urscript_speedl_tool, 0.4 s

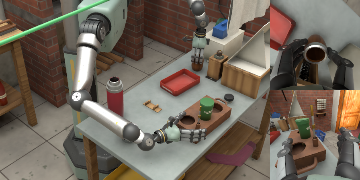R 250 1070 1189, 89 -1 46, 46 1 -89, 126, tips 0 -76 145, 23 75 146, 0 74 147, -23 75 146. L 357 1096 1780, 0 100 -1, 27 1 96, 59, tips 0 41 144, 23 -28 146, 0 -36 146, -23 -30 146. Base. Camera 1171, 0 60 80, 100 0 0

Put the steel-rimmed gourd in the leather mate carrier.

speedl(in_tool([0.000, 0.000, 0.000, 0.00, 0.00, 0.00]), a=5) # right
rq_move(0) # right
set_thumb([0.000, 0.000, 0.000]) # right
set_index([0.000, 0.000, 0.000]) # right
set_middle([0.000, 0.000, 0.000]) # right
set_ring([0.000, 0.000, 0.000]) # right
speedl(in_tool([-0.001, -0.002, -0.172, 0.00, 0.00, 0.00]), a=5) # left
rq_move(165) # left
set_thumb([0.000, 0.000, 0.000]) # left
set_index([0.000, 0.000, 0.000]) # left
set_middle([0.000, 0.000, 0.000]) # left
set_ring([0.000, 0.000, 0.000]) # left
set_base([0.000, 0.000, 0.000])
